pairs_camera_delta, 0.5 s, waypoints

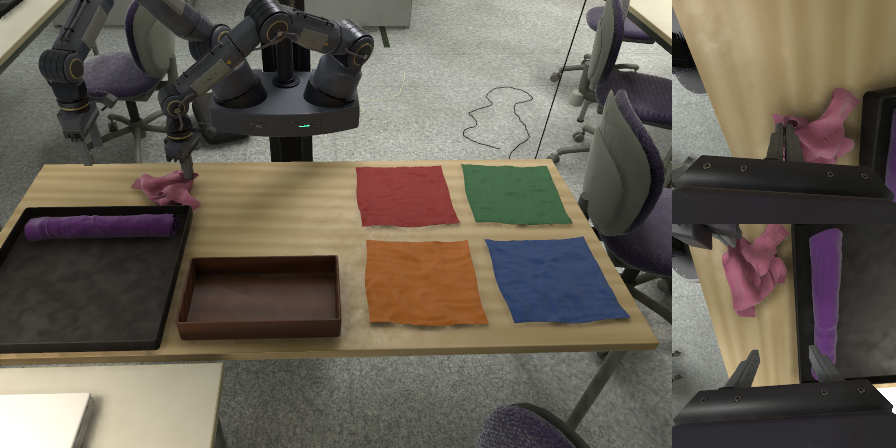R -604 -180 1300, -1 74 67, 3 67 -74, 70. L -413 -142 1470, -1 74 67, -22 65 -73, 2. Base. Camera 927, 1 -74 -67

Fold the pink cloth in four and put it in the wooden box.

R: position x=+0 y=+0 z=+0 | L: position x=+62 y=-6 z=+3 rotation rx=+0.4 ry=-6.7 rz=-5.9 grip=+1 | base forward=+0 left=+0 turn_left=+0.0
